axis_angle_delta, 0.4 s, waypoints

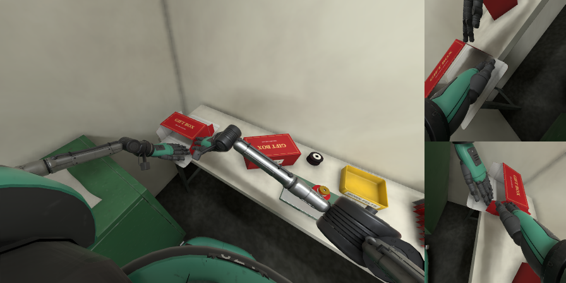R 437 134 845, -5 -6 -100, 65 76 -7, 34, tips 55 104 74, 27 144 97, 8 162 90, -17 145 97, -40 123 86. L 409 327 773, 0 2 -100, -75 66 2, 29, tips 55 -104 74, 27 -144 97, -1 -151 104, -18 -145 97, -40 -123 86. Base. Head 15 45. Camera 106 23 1354, 63 19 -75, 26 -96 -2

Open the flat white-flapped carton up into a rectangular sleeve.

right position: 2.6 4.1 -0.2; rotation: -0.47 0.54 0.70 0.9; gripper: 3.2; thumb: 0.0 0.0 0.0; index: -0.1 0.0 0.1; middle: 0.5 -0.5 0.7; ring: 0.0 0.0 0.0; little: 0.0 0.1 -0.1
left position: -0.8 -0.3 -1.0; rotation: 0.39 0.85 -0.37 4.7; gripper: 1.4; thumb: 0.0 0.0 0.0; index: 0.0 0.0 0.0; middle: 1.6 1.2 1.0; ring: 0.0 0.0 0.0; little: 0.0 -0.1 -0.1
base: 0.0 0.0 -0.1
